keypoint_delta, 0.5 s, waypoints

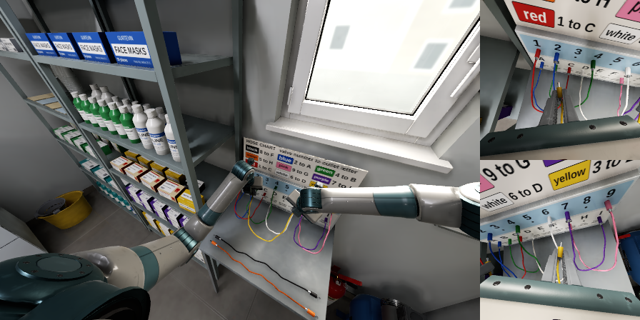R 261 649 443, 11 89 45, 66 27 -70, 12. L 66 649 554, 21 91 37, 97 -14 -20, 12. Base. Camera 1672, 0 62 79, 100 0 0

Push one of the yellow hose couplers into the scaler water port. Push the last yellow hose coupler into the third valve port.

R489536590488504490479495516 L559501547486504497513495504 B500500500
